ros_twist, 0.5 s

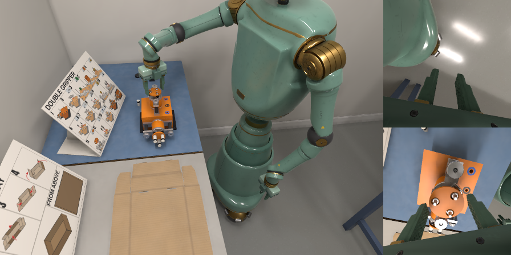R 501 -163 991, 0 2 -100, -98 -19 0, 66. L 74 282 483, 0 0 -100, 2 100 0, 30. Base. Camera 729 688 1638, -31 -63 -71, -91 41 3

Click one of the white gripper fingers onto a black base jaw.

right_twist: {linear: {x: 0.054, y: -0.150, z: 0.047}, angular: {x: -0.01, y: 0.00, z: 0.03}}
right_gripper: {position: 0.044}
left_twist: {linear: {x: 0.000, y: 0.000, z: 0.000}, angular: {x: 0.00, y: 0.00, z: 0.00}}
left_gripper: {position: 0.030}
cmd_vel: {linear: {x: 0.000, y: 0.000}, angular: {z: 0.000}}
